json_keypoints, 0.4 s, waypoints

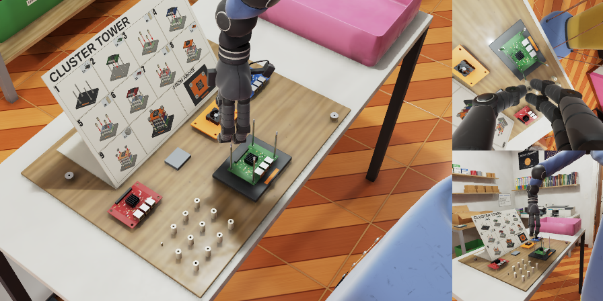R 567 9 156, -15 17 -97, -92 34 21, 0, tips 0 -12 176, 15 14 178, -15 6 177. Camera -79 463 1088, 51 -35 -78, -57 -82 0
{"arm": {"points": [585.5, -12.0, 272.9, 576.3, 5.1, 154.1, 557.9, 12.0, 158.2], "thumb": [0.0, -12.0, 175.7], "index": [15.2, 13.5, 178.0], "middle": [-15.2, 6.2, 176.6]}}

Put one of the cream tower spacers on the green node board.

{"arm": {"points": [587.0, -12.6, 262.5, 577.4, 4.8, 143.7, 558.5, 11.9, 148.1], "thumb": [0.0, -8.9, 174.6], "index": [15.2, 7.6, 176.0], "middle": [-15.2, 6.6, 176.3]}}
